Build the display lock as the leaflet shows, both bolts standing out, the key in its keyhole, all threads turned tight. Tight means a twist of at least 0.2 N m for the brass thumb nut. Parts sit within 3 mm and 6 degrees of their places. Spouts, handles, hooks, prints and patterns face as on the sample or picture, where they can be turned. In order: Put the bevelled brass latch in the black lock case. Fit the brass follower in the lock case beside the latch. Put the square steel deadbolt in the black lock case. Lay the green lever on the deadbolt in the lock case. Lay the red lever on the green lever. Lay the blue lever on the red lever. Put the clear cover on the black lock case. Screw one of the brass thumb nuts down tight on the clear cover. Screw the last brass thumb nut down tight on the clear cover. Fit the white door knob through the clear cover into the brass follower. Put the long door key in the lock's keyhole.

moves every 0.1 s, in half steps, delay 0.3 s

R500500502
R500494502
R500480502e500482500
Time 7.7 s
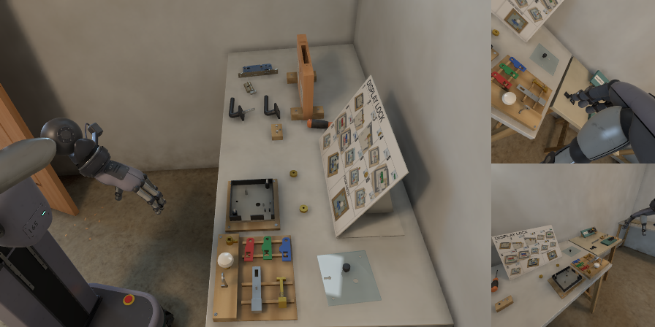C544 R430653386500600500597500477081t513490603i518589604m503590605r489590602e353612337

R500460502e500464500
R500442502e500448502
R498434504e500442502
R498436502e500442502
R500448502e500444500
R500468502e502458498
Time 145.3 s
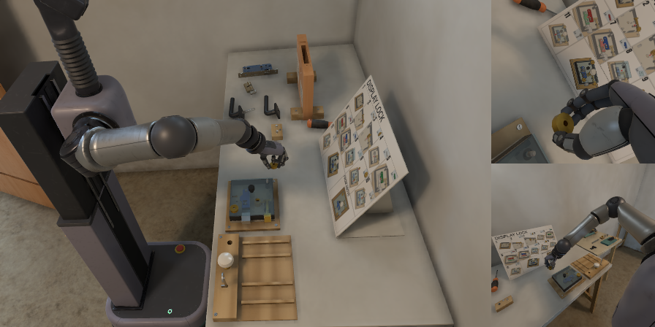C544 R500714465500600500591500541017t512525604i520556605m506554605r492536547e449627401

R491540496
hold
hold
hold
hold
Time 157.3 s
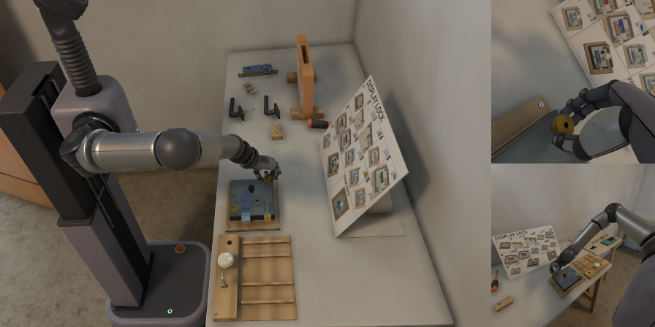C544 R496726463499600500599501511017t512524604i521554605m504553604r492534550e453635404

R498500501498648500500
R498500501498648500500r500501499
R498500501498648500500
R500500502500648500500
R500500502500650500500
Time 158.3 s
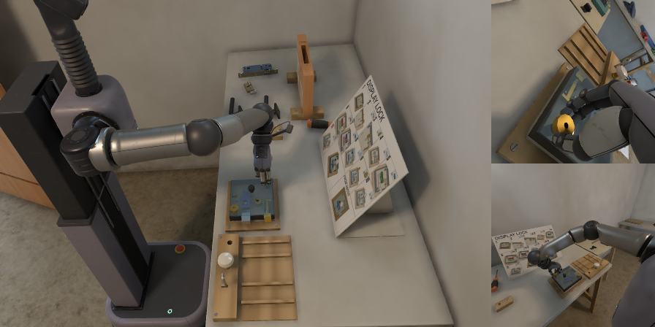C544 R496726463500600501469501405017t512524604i520554605m505553605r492535547e460654432

R498500500500648500500
R498500500500646500500
R498500500500648500500
R498500500500648502500
R498498500500648502500
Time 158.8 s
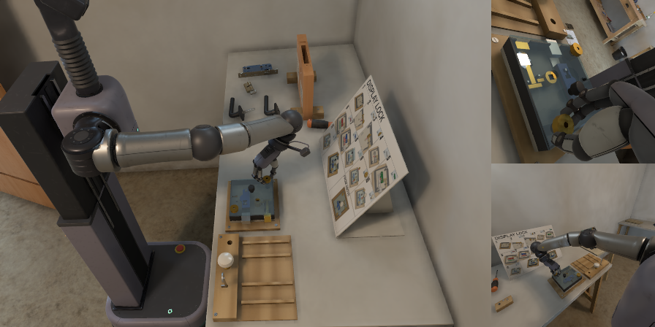C544 R496726463501600501403501475017t513524604i520554605m505553605r492536547e459661433

R498498500500648502500
R498498500500648500500
R498498500500648498500e459484358
R498498500502648499500t505520493i498489497
R498498500502648499500
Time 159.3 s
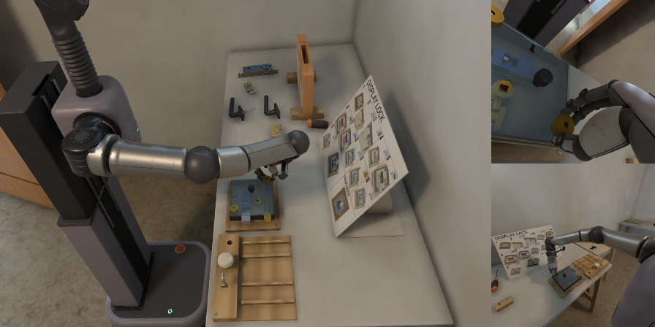C544 R496726463500600499427501568017t512524604i520554605m505553605r492536547e458660411

R498498501502642499500
R496498501504604499500e477428461
hold
hold
hold
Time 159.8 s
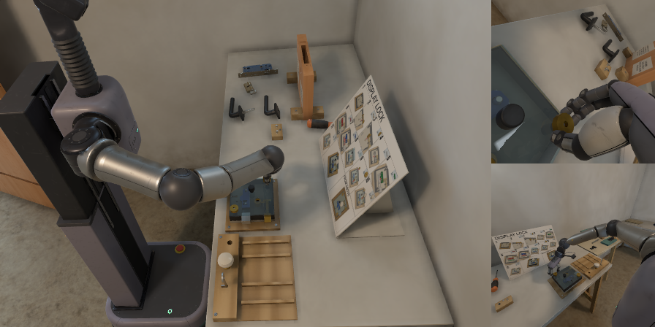C544 R496726463500600498514502599017t515524604i520555605m505553605r492536547e450651391

Rt502519493i498488496
hold
Rt501510497i499494498m500496499
Rt501500500i501500500m500499500
R497498503498498500500t500499500i500502500m500501500
Rt500498500i500503500m500503500
R498498501498496500500t500497500i500504500m500504500
R498498501500492500500t500496500i500505500m500505500r500499502
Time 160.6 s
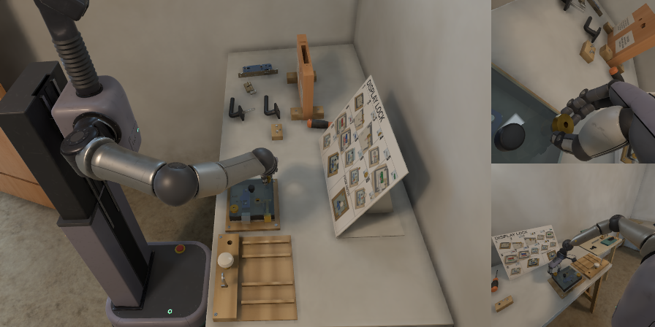C544 R496726463500600500524500597020t514523604i520556606m505554605r492536547e449648391

R500498502500484500500i500503500m500504500r500499504
R500500502500470500500t499498500r500499504
R500500502500442500500r500499505
R500500502500408500500r500499505
R500498502500380500500
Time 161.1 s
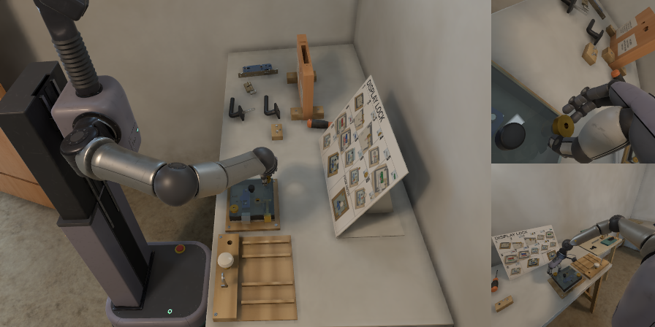C544 R496726463500600500518500598030t514518604i520561605m505560605r492535550e450650391

R499498504500364500500m501501500
R497498503502356500500
R495498503502354500500
R495498503502354500500
R495496503500354500500
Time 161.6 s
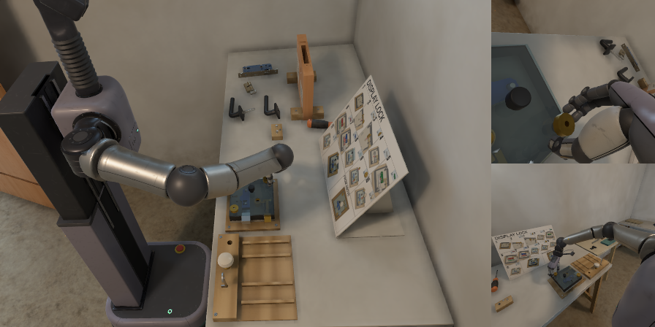C544 R497727463501600499453501588031t513518604i520561605m505561605r492533555e456659404

R498496501498354500500
R498496501498354500500
R498496500498354500500
R498496500498354500500
R500496500498354500500
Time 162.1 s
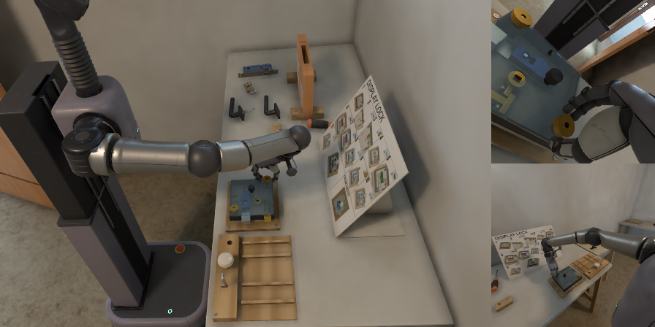C544 R496727463501600501400501509031t513518604i520561605m506561605r492534555e459662429

R498498500498354500500
R500498500498354500500
R498498500498354500500
R498498500500356500500
R498498501500356500500
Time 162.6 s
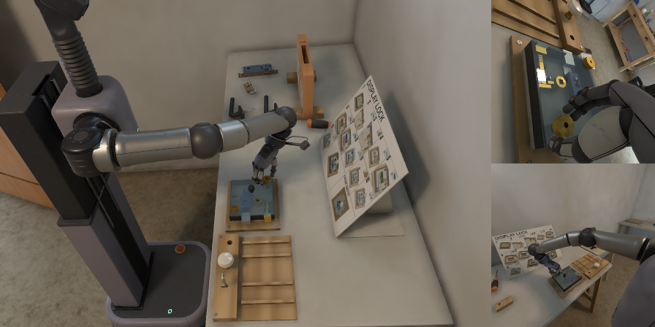C544 R496726463500600501438501421031t513518604i520561605m506561605r492534555e460656435

R498498501500356500500
R498498501500354500500
R496498501500354500500
R496498501500356500500
R496498501500356500500
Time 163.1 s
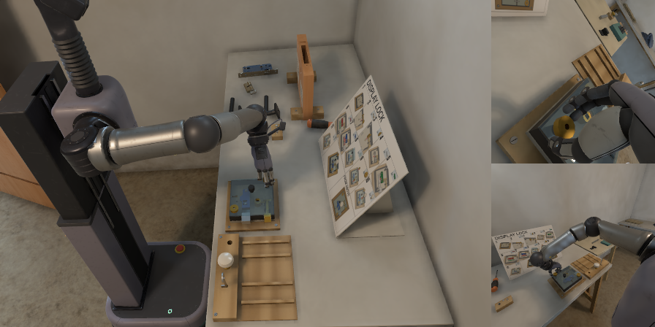C544 R497726463500600500532500405031t513518604i520561605m506561605r492534555e459644426

R496498501498356500500
R496498501498354500500
R495500503500354500500e469476418
R495498503500378500500
R496498501500420500500
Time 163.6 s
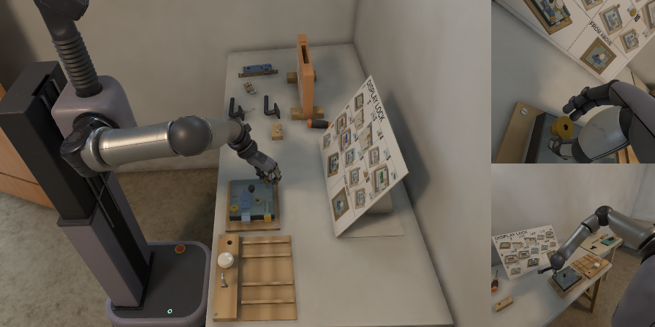C544 R497726463500600500597500474031t513518604i520561605m506561605r492534555e455635410

hold
hold
Rt500508500i500494500m500495500
Rt500509500
Rt500504500i500494500m500495500
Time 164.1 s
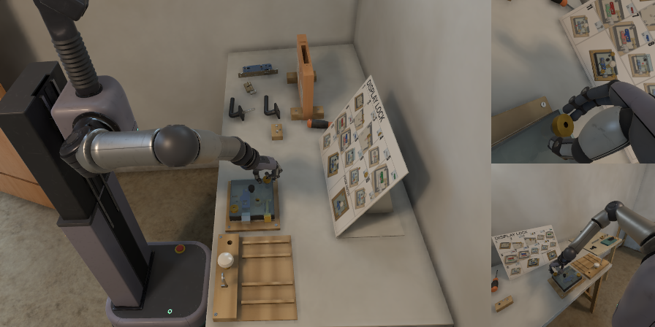C544 R496726463500600499593500538031t513518604i520561605m506561605r492534555e451632403

Rt500498500i500495500m500495500
Ri500499500m500495500
Rt500509498i499496499m499498499r500500499
Rt501517495i498492497m499495497r500500498
Rt502519494i498491496m499493496r500500497
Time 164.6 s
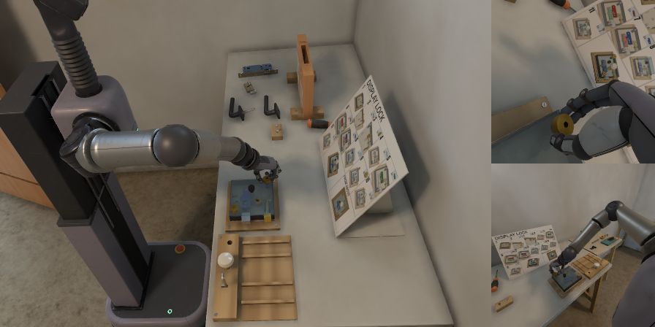C544 R496726463500600499592500538022t513521605i520555606m506555606r492534555e451632403

R500500502500510500500t502517495i499491497
R500500502500524500500i499490497r500500498
R500500502500556500500t502514496i499491498m500494498r500500498
R500500502500590500500i499492498m500495498r500500498e521522540
R500500502500622500500r500500498
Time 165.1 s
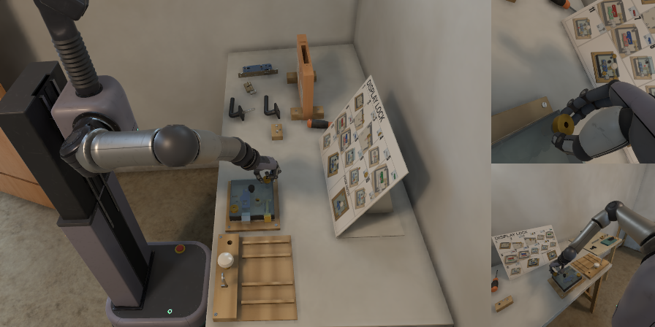C544 R496726463500600500593501536018t512524604i520554605m505554604r492534552e452632403

R500500502500638500500t503516495i499491497m500494498r500500498
R500500502498644500500t503519495i498490497m500493498r500501498
R500500502498646500500t503521493i498489496m500492497e525546582
R500500502498646500500t504521493i498490497r500501499
R498500501498648500500r500501499
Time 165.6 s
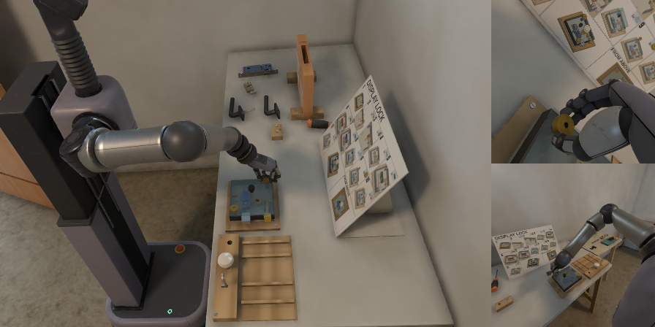C544 R496726463499600501595501470018t512523604i520554605m505554604r492534549e456637414

R498500501500648500500
R498500501500648500500
R498500501500648500500r499501499
R500500502500648502500
R500500502500646502500
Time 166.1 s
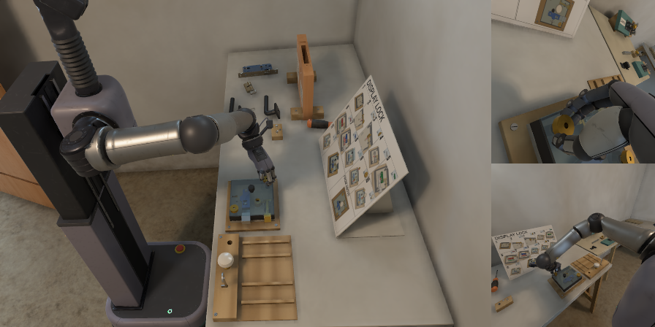C544 R496726463500600501527501404018t511523604i520553605m505553604r492535548e460647428

R500500502500646502500
R498500500500646500500
R498500500500646500500
R498500500500646500500
R498500500500646502500t504518494m500493497
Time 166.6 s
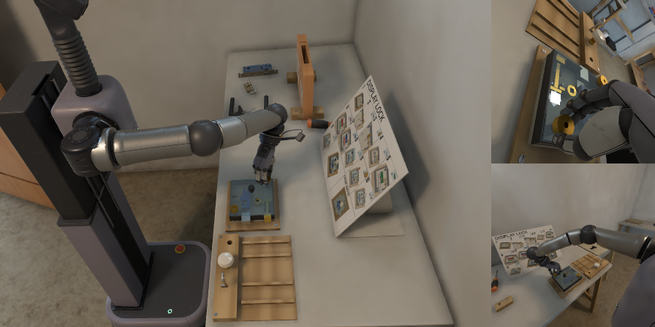C544 R496726463500600501433500426018t512524604i520554605m505554605r491536547e459659436

R498500500500646502500t504520493i498488496
R498500500500646502500
R498498500500646500500
R498498500500648500500i498489496
R498498500500648500500
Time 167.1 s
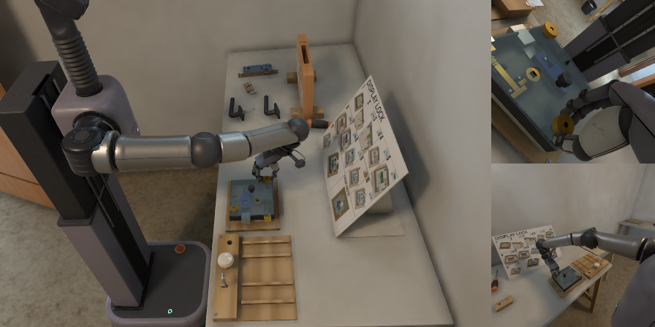C544 R496727463501600500401501516018t512524604i520554605m505553604r491536547e459662424

R498498500502648500500
R498498500502646500500
R498498501502644499500
R496498501502622499500
R495498503502582499500
